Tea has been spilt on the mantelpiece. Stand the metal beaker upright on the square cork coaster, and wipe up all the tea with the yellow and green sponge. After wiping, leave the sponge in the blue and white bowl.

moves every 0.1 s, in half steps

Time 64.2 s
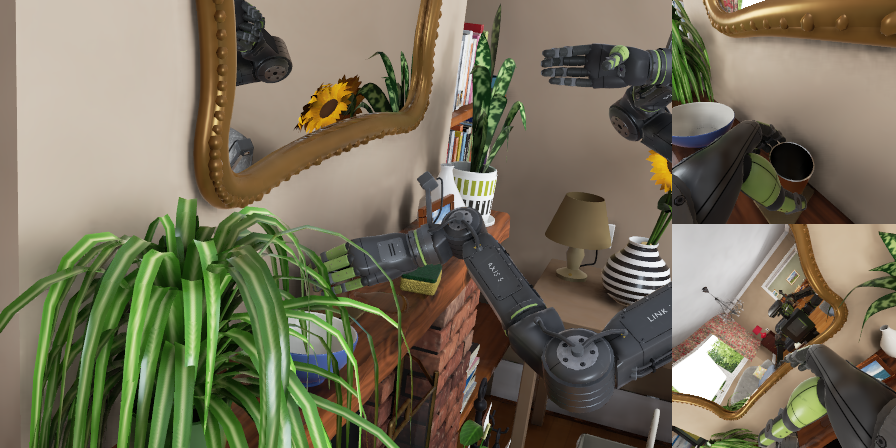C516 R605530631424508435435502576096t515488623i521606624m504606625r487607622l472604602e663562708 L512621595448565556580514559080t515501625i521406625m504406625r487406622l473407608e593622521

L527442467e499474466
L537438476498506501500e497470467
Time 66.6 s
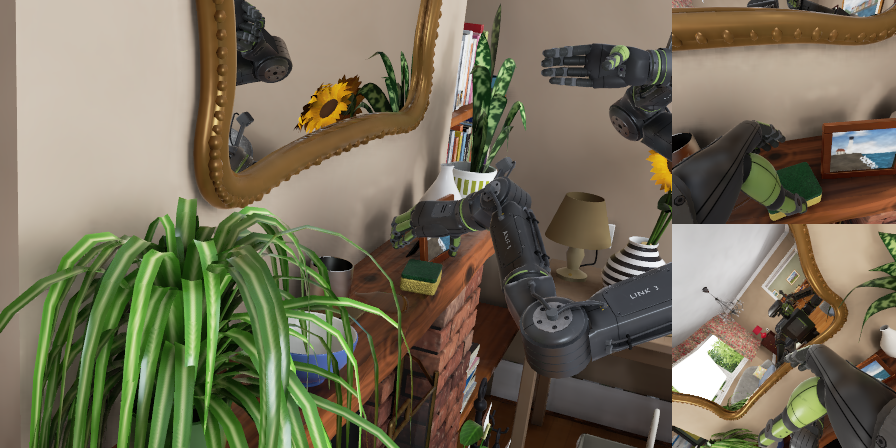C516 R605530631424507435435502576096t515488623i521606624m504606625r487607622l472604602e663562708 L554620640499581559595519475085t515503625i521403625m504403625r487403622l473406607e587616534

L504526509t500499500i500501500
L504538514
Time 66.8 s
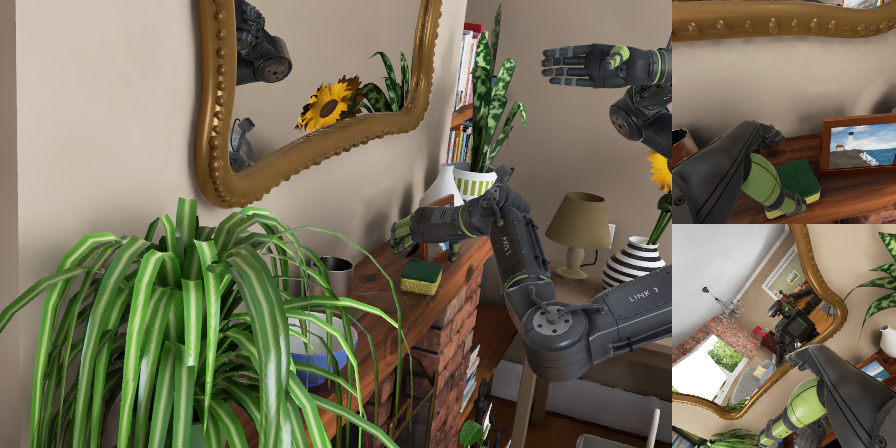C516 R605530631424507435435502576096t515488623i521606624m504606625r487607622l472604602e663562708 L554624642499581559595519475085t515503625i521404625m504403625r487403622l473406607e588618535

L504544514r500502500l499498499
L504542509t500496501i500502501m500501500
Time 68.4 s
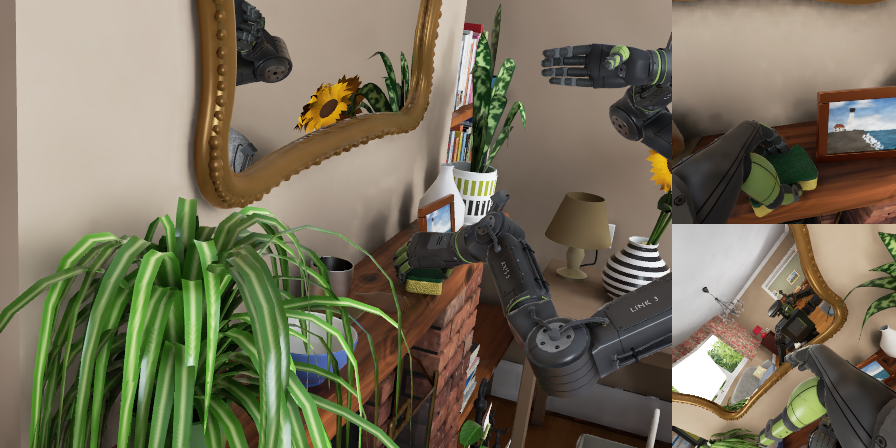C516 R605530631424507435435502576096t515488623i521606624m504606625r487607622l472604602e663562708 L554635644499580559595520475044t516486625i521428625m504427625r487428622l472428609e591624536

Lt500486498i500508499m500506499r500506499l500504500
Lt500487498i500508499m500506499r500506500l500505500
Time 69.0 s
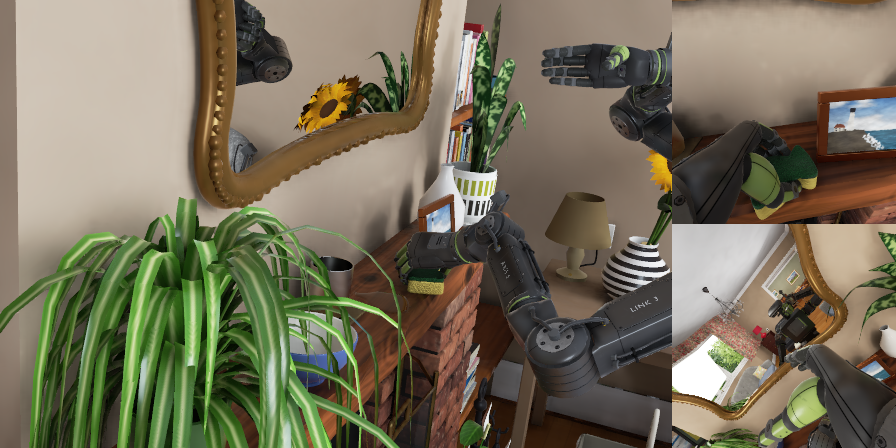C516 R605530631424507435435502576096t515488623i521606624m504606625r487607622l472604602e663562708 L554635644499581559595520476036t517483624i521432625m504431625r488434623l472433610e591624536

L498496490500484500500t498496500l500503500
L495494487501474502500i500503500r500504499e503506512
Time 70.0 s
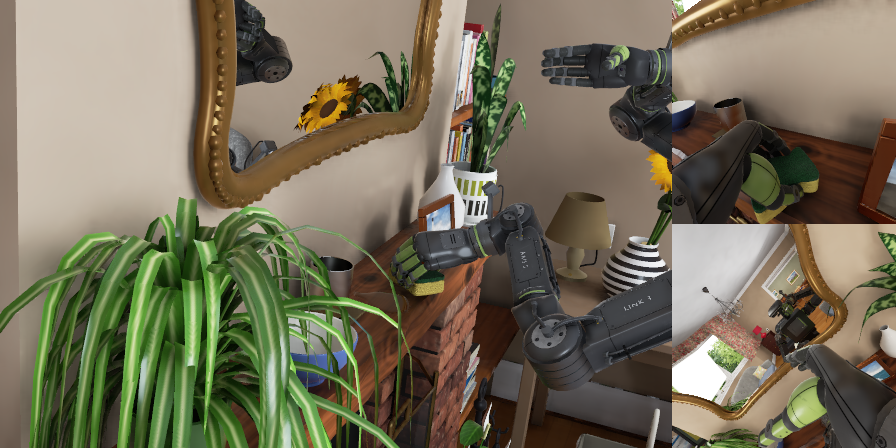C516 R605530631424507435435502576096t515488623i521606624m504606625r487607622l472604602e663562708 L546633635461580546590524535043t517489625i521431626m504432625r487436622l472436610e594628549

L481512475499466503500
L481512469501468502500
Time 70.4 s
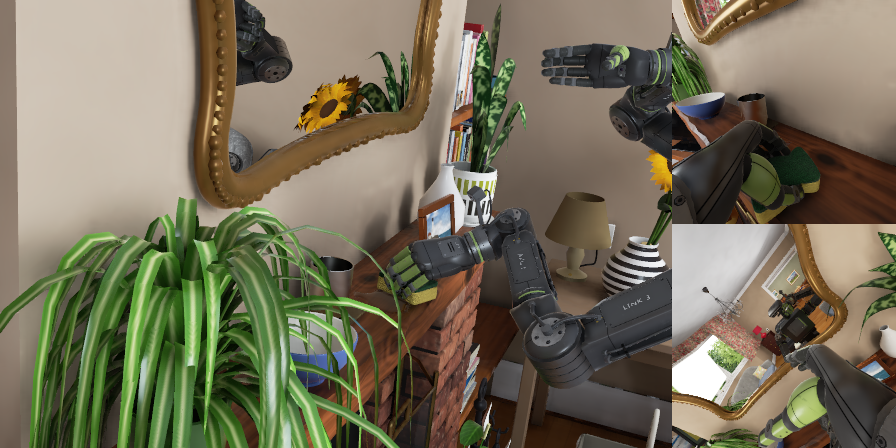C516 R605530631424507435435502576096t515488623i521606624m504606625r487607622l472604602e663562708 L542635628450579536580526555044t517490625i521431626m504432625r487436622l472436610e595629552

L488504444498472501500
L486502441500472500500
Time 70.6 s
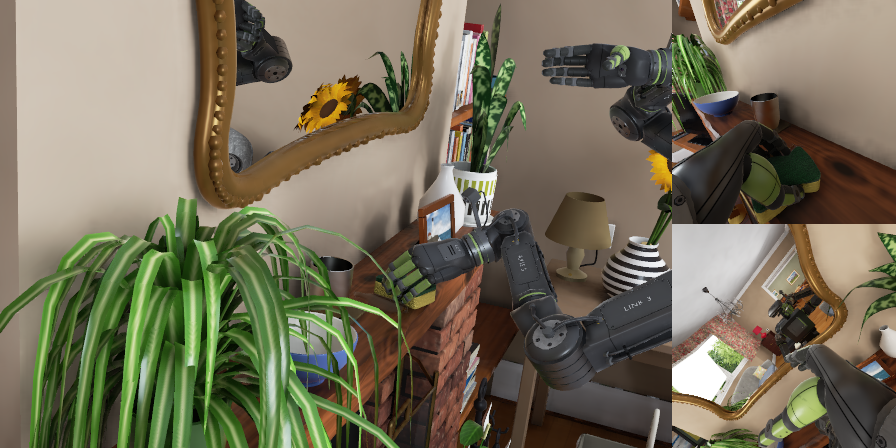C516 R605530631424507435435502576096t515488623i521606624m504606625r487607622l472604602e663562708 L540635622446579530573526563044t517490625i521431626m504432625r487436622l472436610e595629552

L486502441499474498500e497498488
L487502443499474498500e495496489
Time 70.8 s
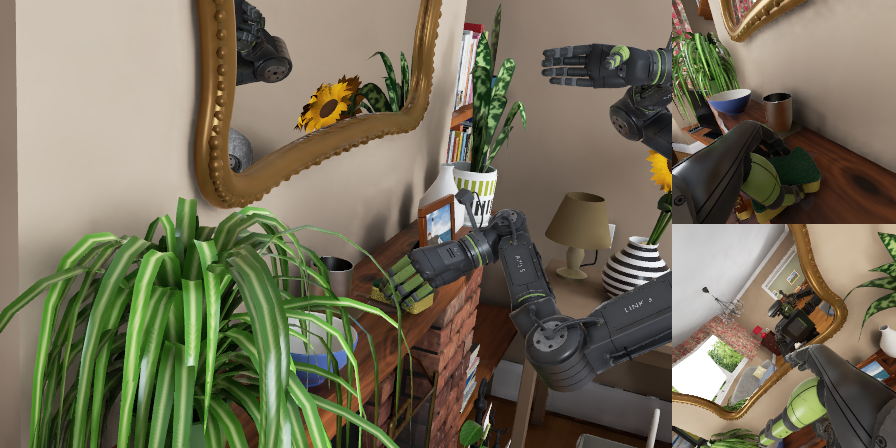C516 R605530631424507435435502576096t515488623i521606624m504606625r487607622l472604602e663562708 L539635616444579525567526570044t517490625i521431626m504432625r487436622l472436610e595629551

L489502442500472500500e498498490
L487502453498476501500
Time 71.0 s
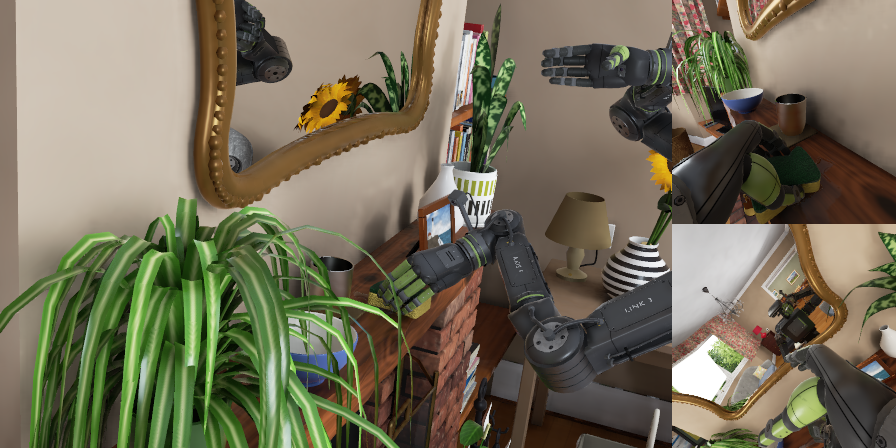C516 R605530631424507435435502576096t515488623i521606624m504606625r487607622l472604602e663562708 L537636610442579519559526576044t517490625i521431626m504432625r487436622l472436610e595629550

L483502475498486501500
L481502497r500502500
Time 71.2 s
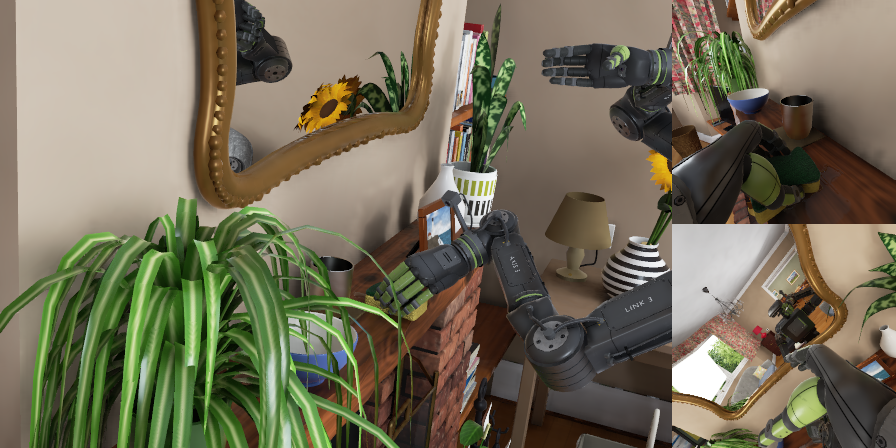C516 R605530631424507435435502576096t515488623i521606624m504606625r487607622l472604602e663562708 L535636608441579516556526579044t517490625i521431626m504432625r487437622l472436610e595629550

L483502516499504498500
L481502527499508498500
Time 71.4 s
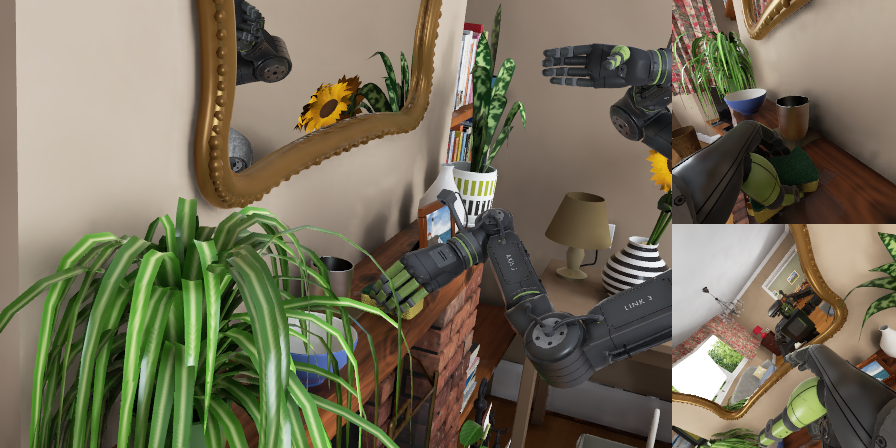C516 R605530631424507435435502576096t515488623i521606624m504606625r487607622l472604602e662562708 L534636610441579517557526578043t516490625i521431626m504432625r487436622l472436610e595628551

L477502533500508500500
L474502537
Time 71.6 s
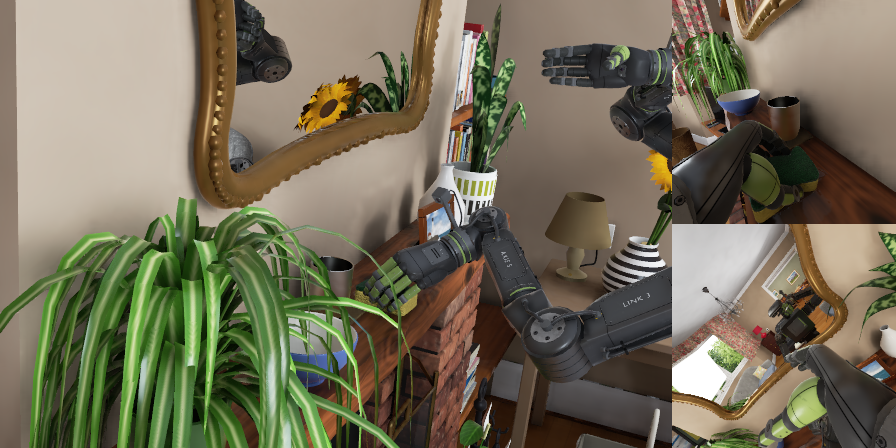C516 R605530631424507435435502576096t515488623i521606624m504606625r487607622l472604602e662562708 L531636614442579518559526577043t516489625i521431626m504432625r487436622l472436610e594627554

L472502536500504500500
L475502539500508500500
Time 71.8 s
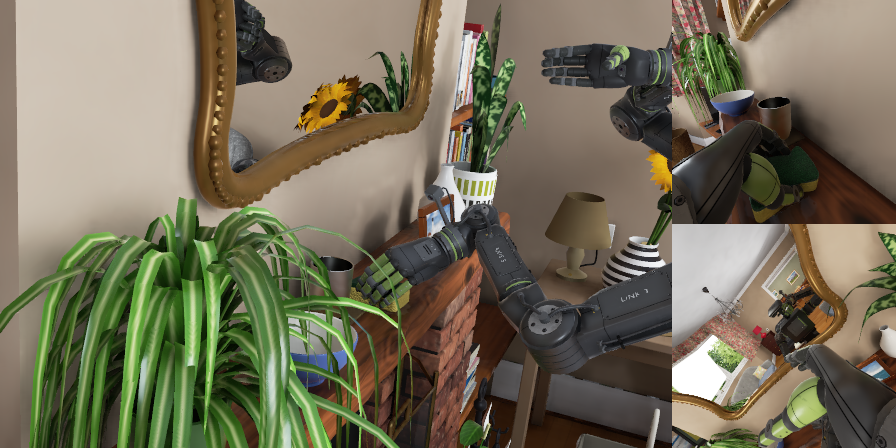C516 R605530631424507435435502576096t515488623i521606624m504606625r487607622l472604602e663562708 L528636618442579518560526576043t516489625i521431626m504432625r487436622l472436610e594626557

L486502543500512500500
L499502548500518500500
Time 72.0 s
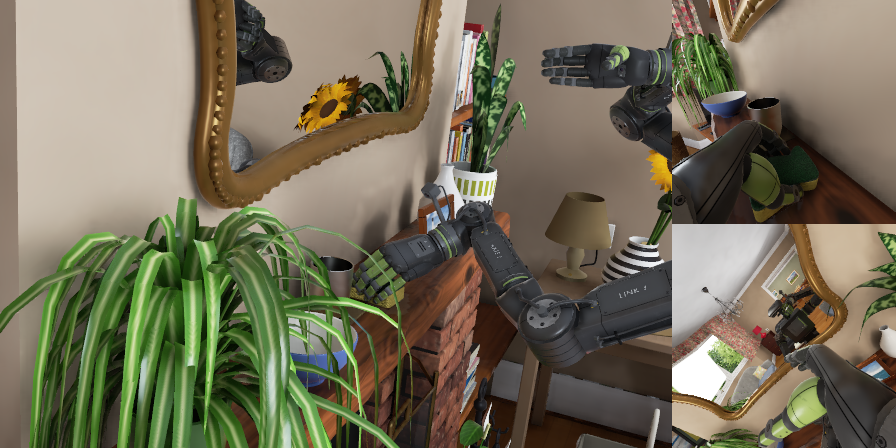C516 R605530631424507435435502576096t515488623i521606624m504606625r487607622l472604602e663562708 L526636623443579521563526573043t516489625i521431626m504432625r487436622l472436610e594624560

L512502554500524500500e499496509
L516490548502522499500
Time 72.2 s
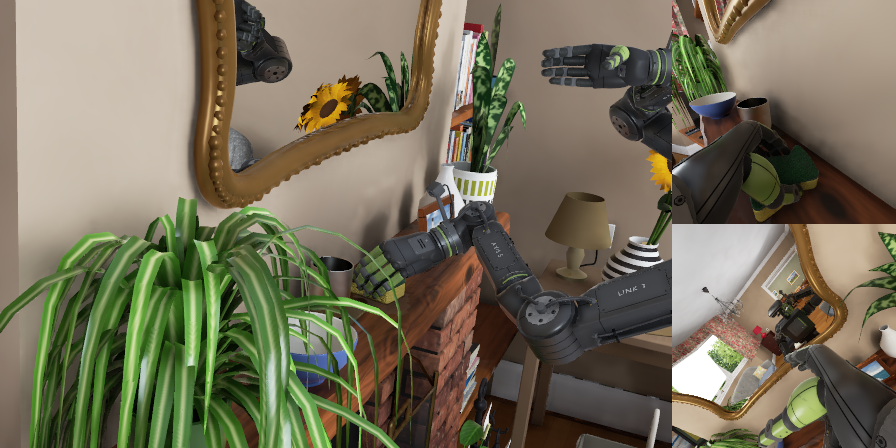C516 R605530631424507435435502576096t515488623i521606624m504606625r487607622l472604602e663562708 L528636628445579525569527567042t516488625i521431626m504432625r487436622l472436610e594624562

L515468535502516499500
L510452524
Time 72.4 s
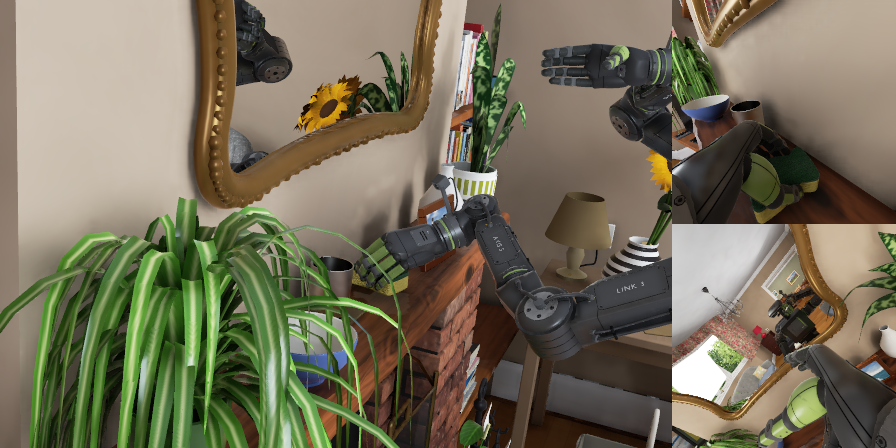C516 R605530631424507435435502576096t515488623i521606624m504606625r487607622l472604602e663562708 L529632632446579528572526564043t516489625i521431626m504432625r487436623l472436610e593623563

L507452512500504500500
L506466504
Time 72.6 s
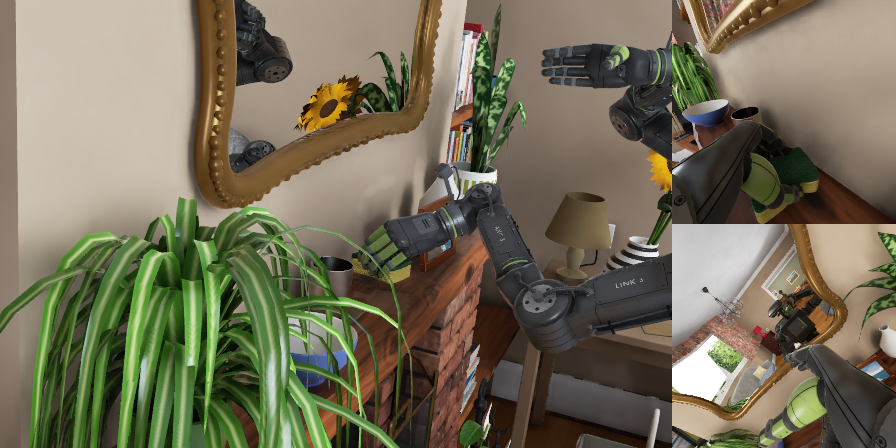C516 R605530631424507435435502576096t515488623i521606624m504606625r487607622l472604602e663562708 L530627633446579529573526564043t516489625i521431626m504432625r487436623l472436610e593620565

L504482498
hold
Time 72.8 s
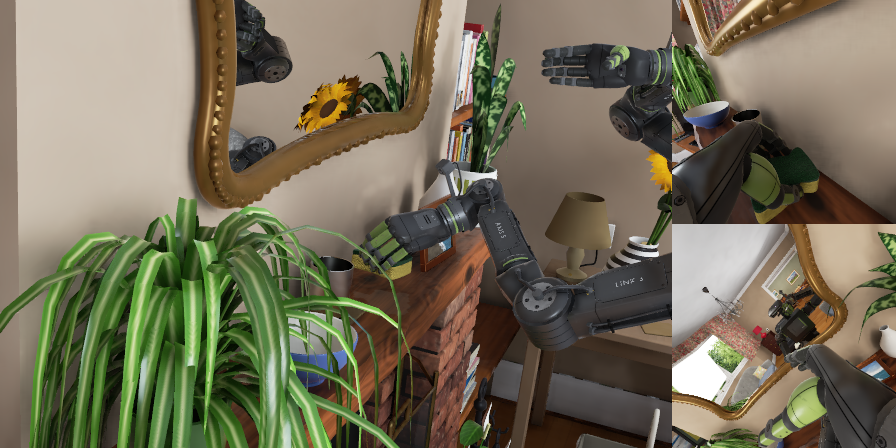C516 R605530631424507435435502576096t515488623i521606624m504606625r487607622l472604602e663562708 L530626633446579529573526563043t516489625i521431626m504432625r487436623l472436610e592620565

hold
hold
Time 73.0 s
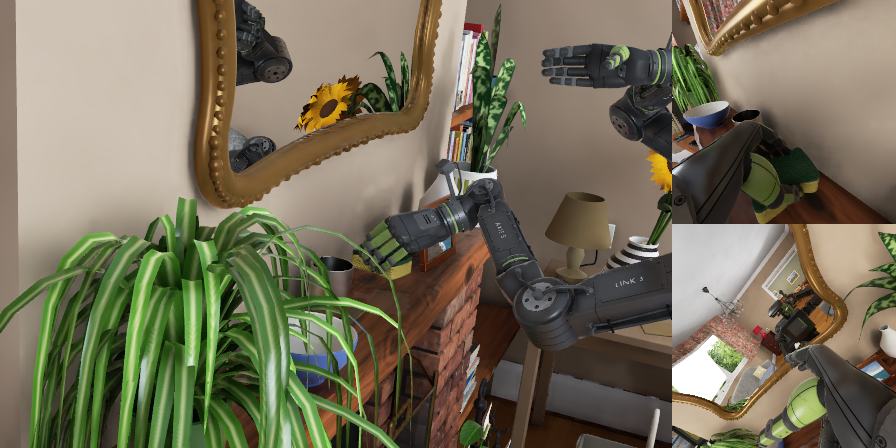C516 R605530631424507435435502576096t515488623i521606624m504606625r487607622l472604602e663562708 L530626633446579529573526563043t516489625i521431626m504432625r487436623l472436610e592620565

L497482488
L494462476
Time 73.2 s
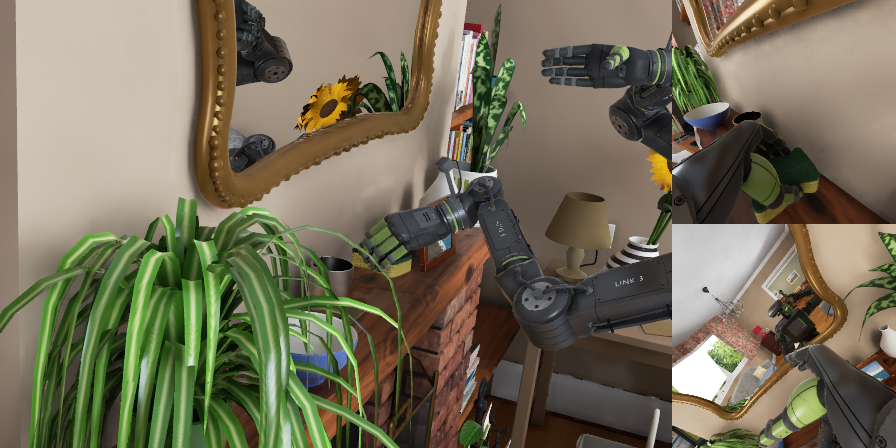C516 R605530631424507435435502576096t515488623i521606624m504606625r487607622l472604602e663562708 L529624632446579529573526564043t516489625i521431626m504432625r487436623l472436610e592619564

L490442461498502501500e480476474
L486428447496504502500e475468461
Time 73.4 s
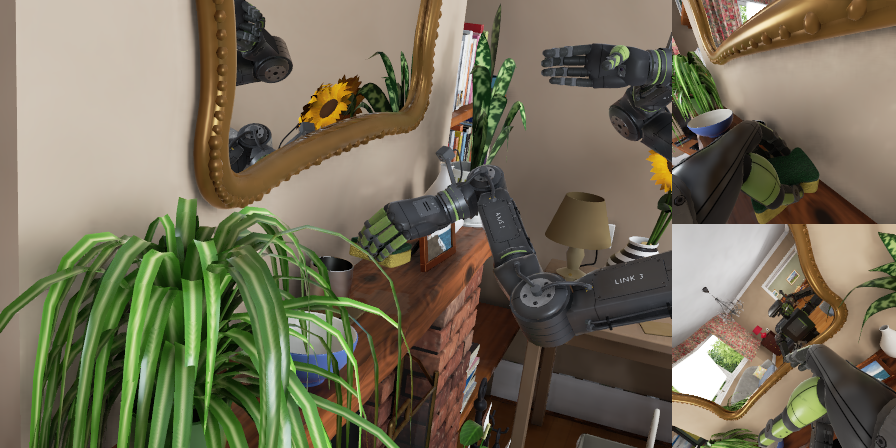C516 R605530631424507435435502576096t515488623i521606624m504606625r487607622l472604602e663562708 L528617627446579529573527562043t516489625i521431626m504432625r487436623l472436610e590617562

L481434428494504502500e475474445
L479448413494504502500e480484432
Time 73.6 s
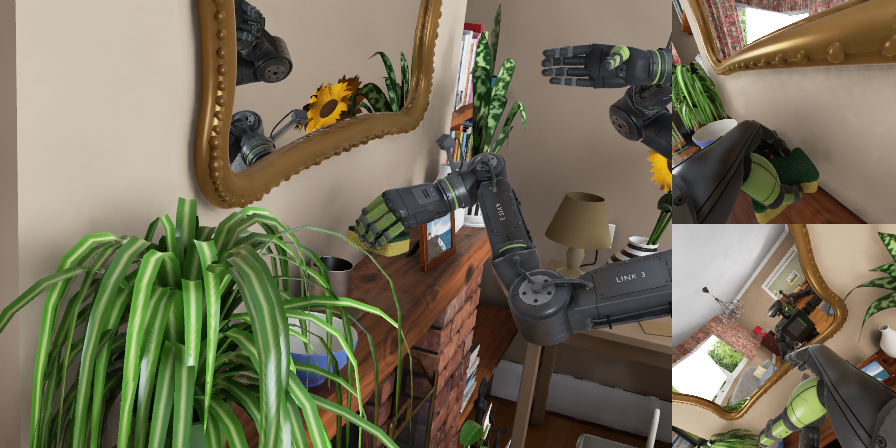C516 R605530631424507435435502576096t515488623i521606624m504606625r487607622l472604602e663562708 L525610619446580528574529561043t516489625i521431626m504432625r487436623l472436610e587614556

L478466401494504502500e487496418
L477480399493506503500e494500409
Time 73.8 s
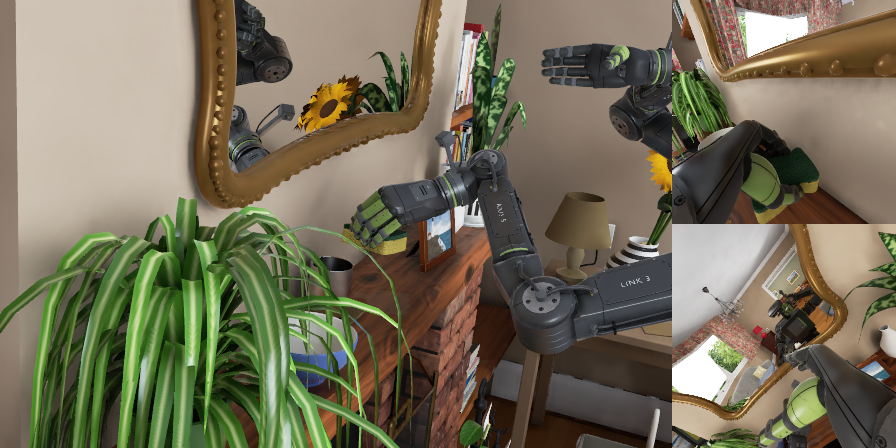C516 R605530631424507435435502576096t515488623i521606624m504606625r487607622l472604602e663562708 L523607608446580527575531559043t516489625i521431626m504432625r487436623l472436610e586613547

L476490397492506501500
L476492397493504503500
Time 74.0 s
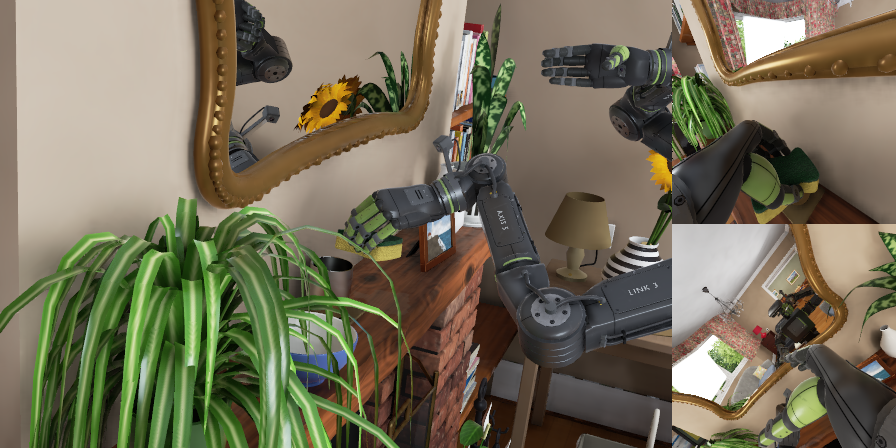C516 R605530631424507435435502576096t515488623i521606624m504606625r487607622l472604602e663562708 L520607597446580526576533556043t516489625i521431626m504432625r487436623l472436610e586613537

L474494398494504502500
L473496399494504502500e517494411
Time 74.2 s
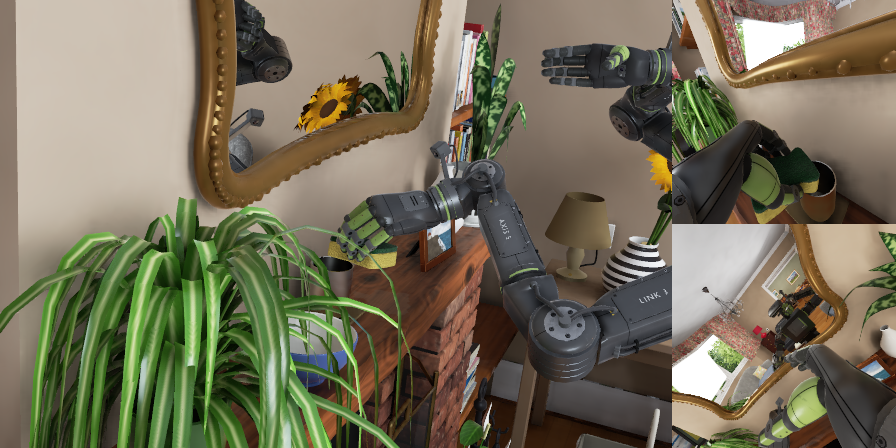C516 R605530631424507435435502576096t515488623i521606624m504606625r487607622l472604602e663562708 L517606586446580525577535554043t516489625i521431626m504432625r487436623l472436610e587614527

L471498399494504502500e520488413
L468500403494504502500e523490421
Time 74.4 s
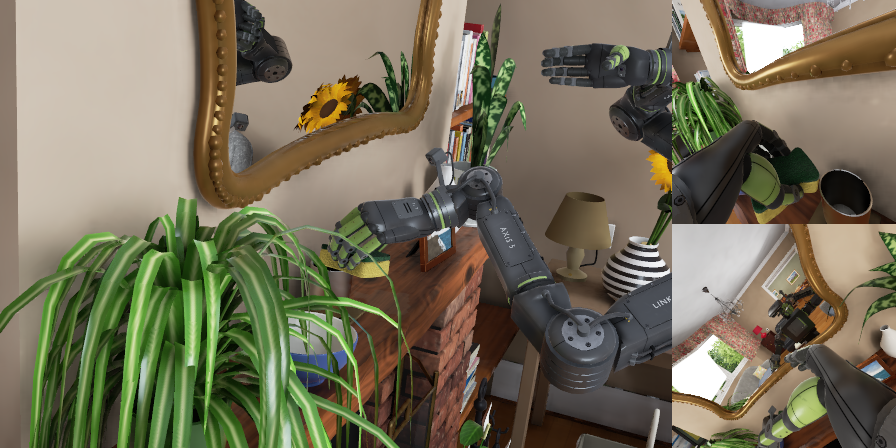C516 R605530631424507435435502576096t515488623i521606624m504606625r487607622l472604602e663562708 L513607574445580524577537552043t516489625i521431626m504432625r487436623l472436610e590612517

L466502404494504502500e526490428
L464504404e527486435
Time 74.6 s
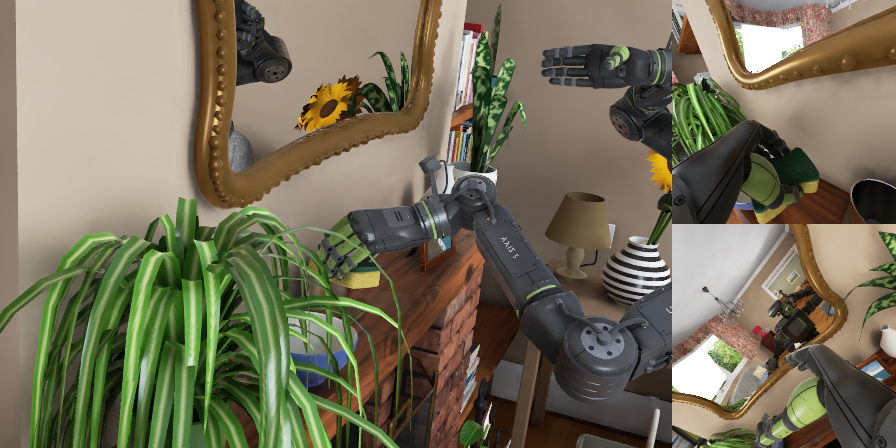C516 R605530631424508435435502576096t515488623i521606624m504606625r487607622l472604602e663562708 L509607564445580523578538550043t516489625i521431626m504432625r487436623l472436610e593611509

L462506403496502502500
L463510407496502502500
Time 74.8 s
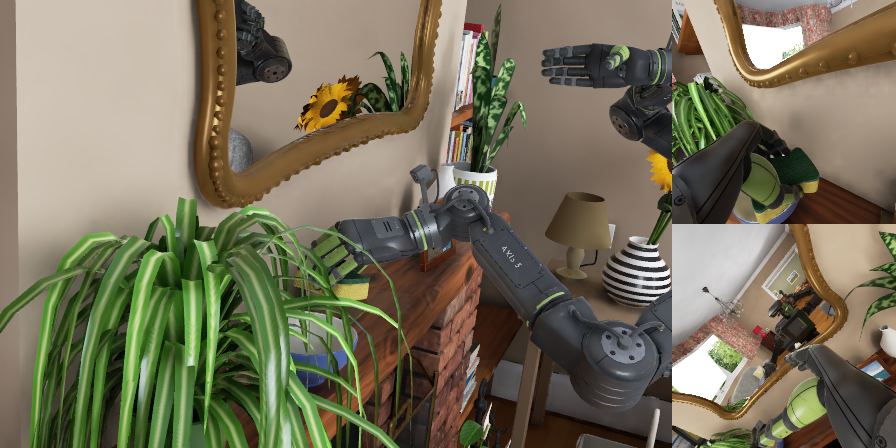C516 R605530631424508435435502576096t515488623i521606624m504606625r487607622l472604602e663562708 L504609553445581523578539549043t516489625i521431626m504432625r487436623l472436610e596610502

L468518418496502502500
L475530435496502502500
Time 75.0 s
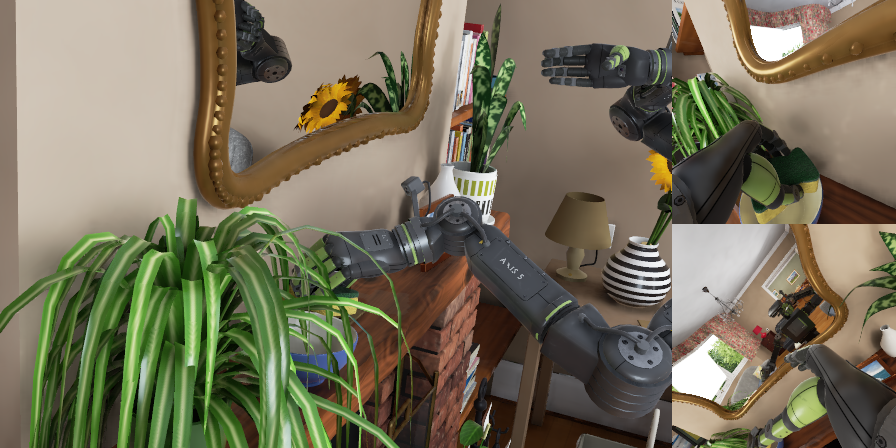C516 R605530631424508435435502576096t515488623i521606624m504606625r487607622l472604602e663562708 L501611544445581522578540548043t516489625i521431626m504432625r487436623l472436610e599609497

L486540461
L496546484
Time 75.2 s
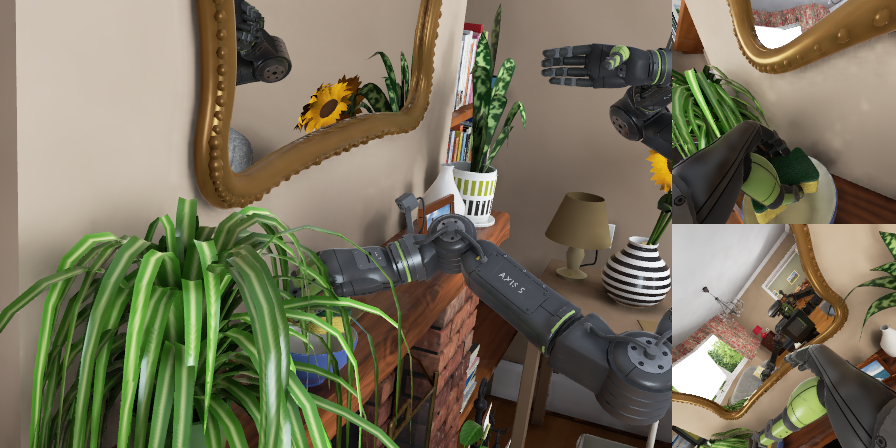C516 R605530631424508435435502576096t515488623i521606624m504606625r487607622l472604602e663562708 L499617541445581522578540547043t516489625i521431626m504432625r487436623l472436610e601609494

L501544497
L503540501e507508497
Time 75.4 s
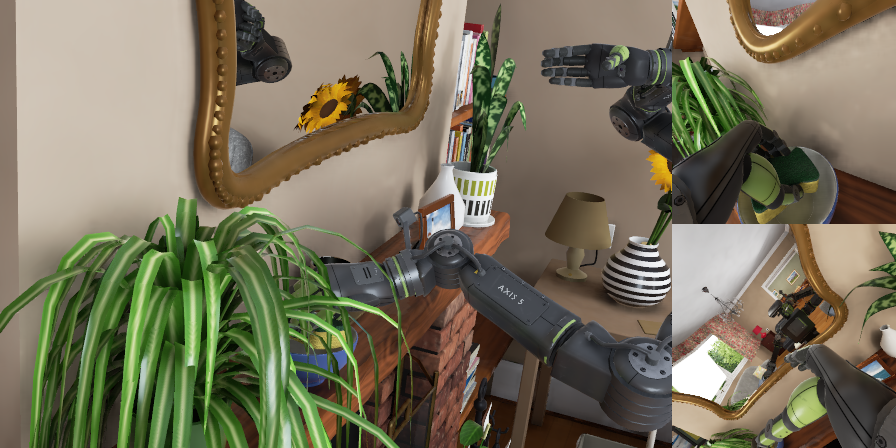C516 R605530631424508435435502576096t515488623i521606624m504606625r487607622l472604602e663562708 L499622541445581522578540547043t516489625i521431626m504432625r487436623l472436610e602611493

L503534501
L502526499
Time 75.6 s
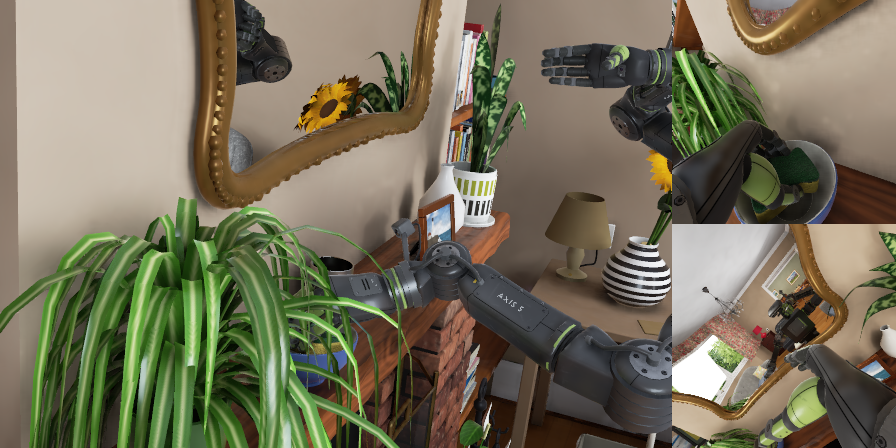C516 R605530631424508435435502576096t515488623i521606624m504606625r487607622l472604602e663562708 L499626540445581522578540547043t516489625i521431626m504432625r487436623l472436610e603611493

L503516501t499496499i500497499m500496500r500496500l500494501
Lt499501500i500488500m500487501r500486500l499483501
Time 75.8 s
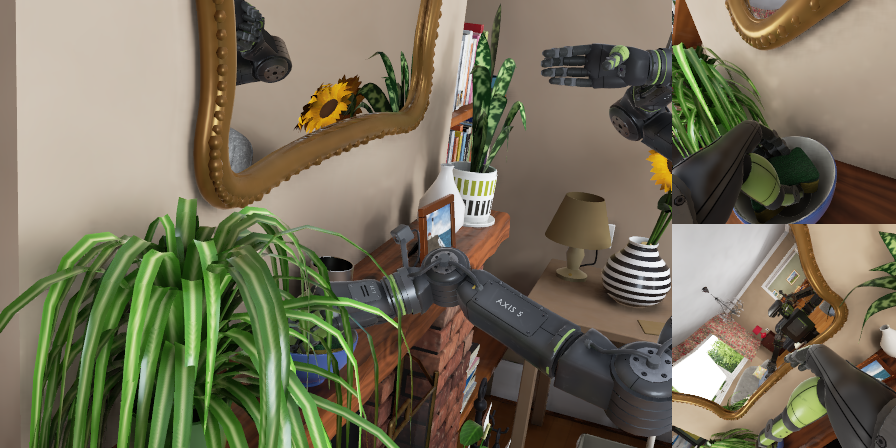C516 R605530631424508435435502576096t515488623i521606624m504606625r487607622l472604602e663562708 L499627540445581522578541547047t516491625i521429626m503429626r487433623l472432611e604612493

Lt499504499i500483499m501485500r501482500l500478500
Li500485499m501485499r501486499l500482498
